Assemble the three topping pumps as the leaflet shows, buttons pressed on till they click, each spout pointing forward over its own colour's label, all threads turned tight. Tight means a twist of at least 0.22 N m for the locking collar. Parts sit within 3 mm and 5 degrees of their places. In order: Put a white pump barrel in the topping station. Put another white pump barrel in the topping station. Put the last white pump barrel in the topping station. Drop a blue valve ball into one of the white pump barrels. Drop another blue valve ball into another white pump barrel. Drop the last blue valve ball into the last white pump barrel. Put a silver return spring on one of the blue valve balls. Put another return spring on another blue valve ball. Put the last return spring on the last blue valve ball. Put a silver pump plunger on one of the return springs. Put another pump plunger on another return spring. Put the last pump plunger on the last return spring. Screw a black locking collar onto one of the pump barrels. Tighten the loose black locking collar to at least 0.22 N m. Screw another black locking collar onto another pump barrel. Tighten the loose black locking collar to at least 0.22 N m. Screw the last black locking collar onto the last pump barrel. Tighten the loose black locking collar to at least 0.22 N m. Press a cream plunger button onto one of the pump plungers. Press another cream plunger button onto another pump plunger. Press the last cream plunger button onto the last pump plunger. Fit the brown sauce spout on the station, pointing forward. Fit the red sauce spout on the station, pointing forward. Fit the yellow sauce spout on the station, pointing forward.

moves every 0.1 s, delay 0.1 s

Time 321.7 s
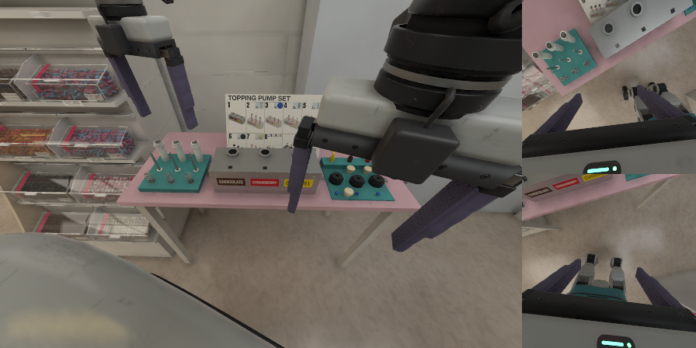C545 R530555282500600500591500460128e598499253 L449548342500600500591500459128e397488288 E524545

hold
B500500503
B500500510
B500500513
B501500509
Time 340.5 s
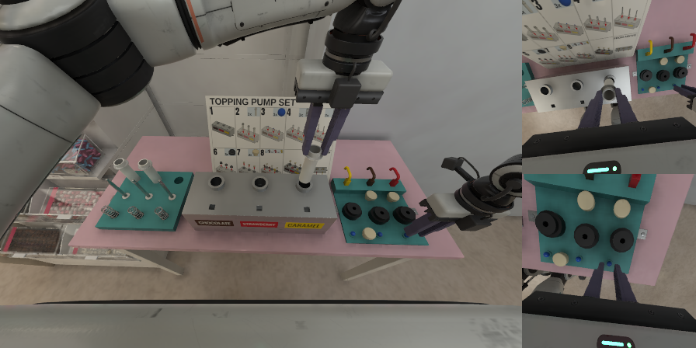C552 R611624294500600500600500497023e639535228 L532570321499600500600501497030e461513299 E500552

L500501500
hold
hold
L500503500
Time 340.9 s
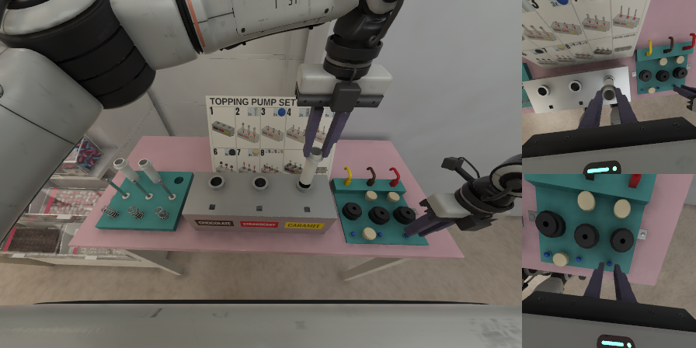C552 R611623294500600500600500497023e639535228 L532571320500600500600500497030e461514299 E500552

L500506499
L500508499
L499508500
L500509500
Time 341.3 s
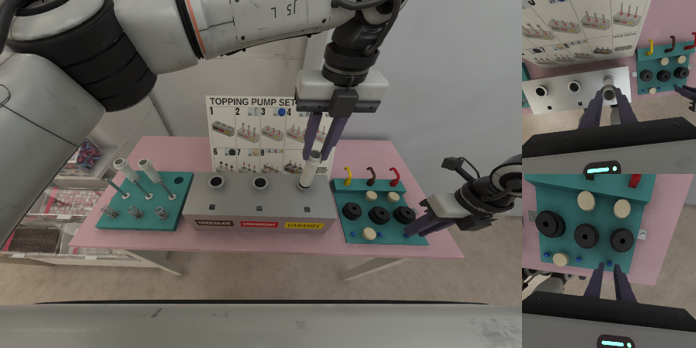C552 R611623294500600500600500497023e639535228 L532573320500600500600500497030e461515300 E500552

L500510500
L500517500
L500525500
L500530500
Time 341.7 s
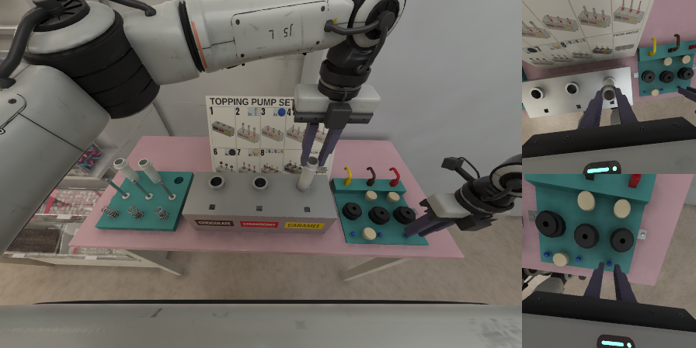C552 R611623294500600500600500497023e639535228 L532580320500600500600500497030e460518300 E500552

L500530500
L500529500
L500528500
L500522500
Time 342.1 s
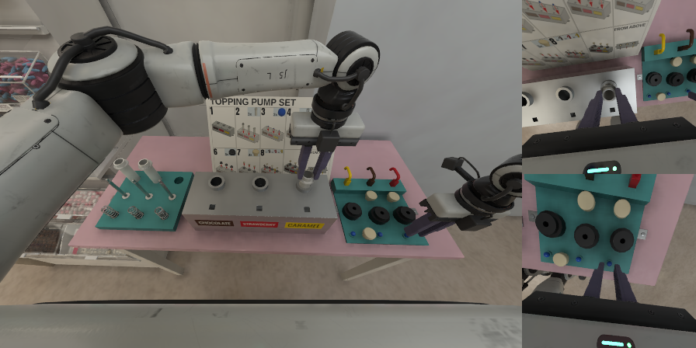C552 R611623294500600500600500497023e639535228 L532593320500600500600500497030e460524302 E500552

L500514500
L500506500
hold
hold
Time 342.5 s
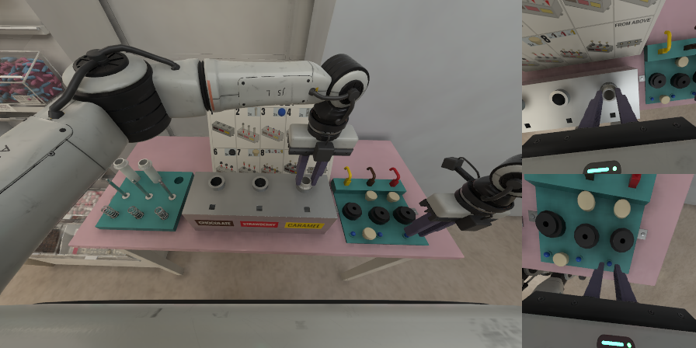C552 R611624294500600500600500497023e639535228 L532598320500600500600500497030e459528302 E500552

L500500500500500500516
hold
hold
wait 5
L500489500
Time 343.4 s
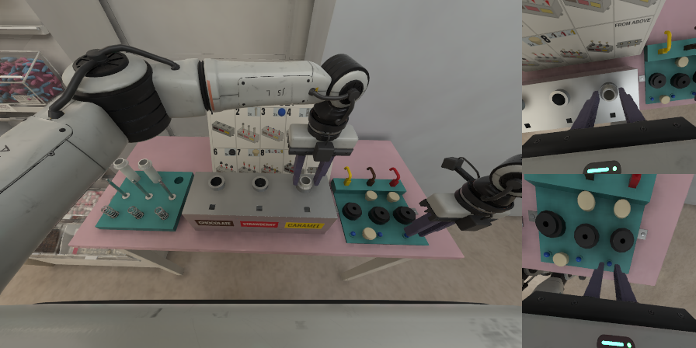C552 R611623294500600500600500497023e639535228 L532598320500600500600500497046e459528302 E500552

L498478501
L487476503
L474480505
L460488507e461490504
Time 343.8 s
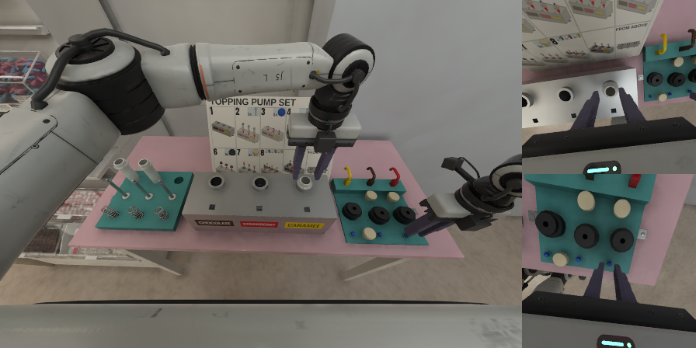C552 R611624294500600500600500497023e639535228 L530591321500600500600500497046e457524302 E500552

L451496509e453494503
L448501510
L447503510
L447504509
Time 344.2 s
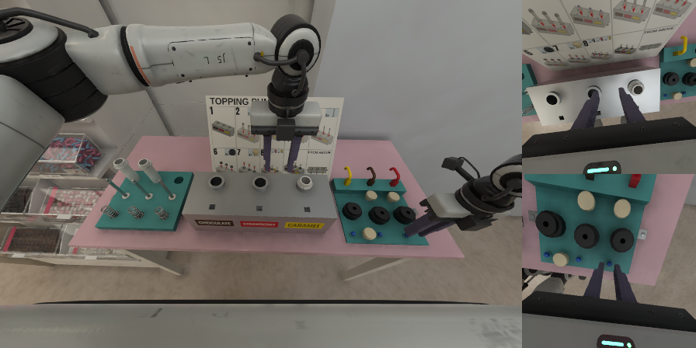C552 R611623294500600500600500497023e639535228 L510588325500600501600500497046e438521304 E500552

L447504510
L448503510
L448503510
L448503510
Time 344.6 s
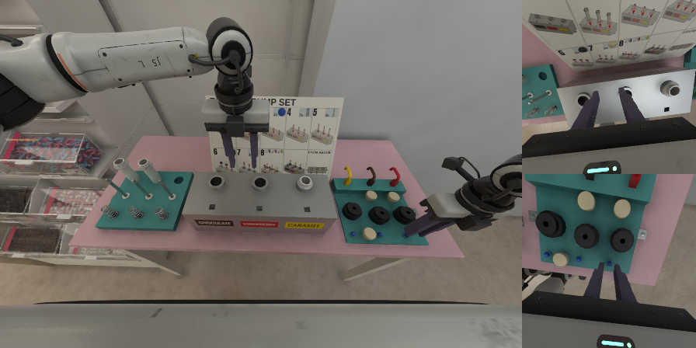C552 R611623294500600500600500497023e639535228 L487590329500600500600500497046e417523300 E500552

L447503510
L447503510e465501481
L448503510e468500480
L448502510
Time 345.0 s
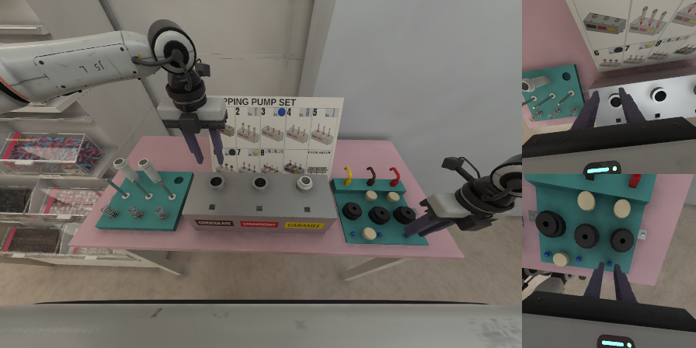C552 R611624294500600500600500497023e639535228 L464591333500600500600500497046e400525292 E500552

L447503510
L447503510
L448503510
L448502510
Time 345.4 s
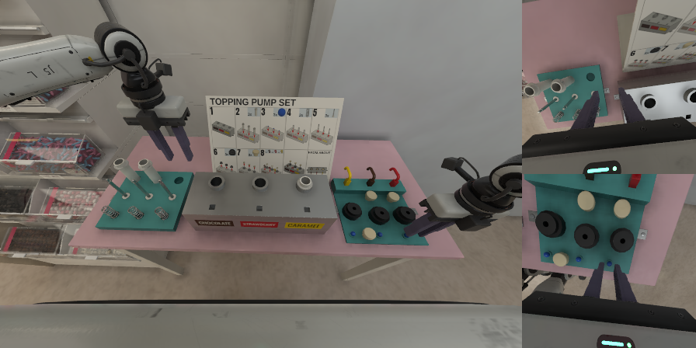C552 R611624294500600500600500497023e639535228 L440592338500600500600500497046e388527284 E500552

L448503510
L448506510
L452509509
L465513506
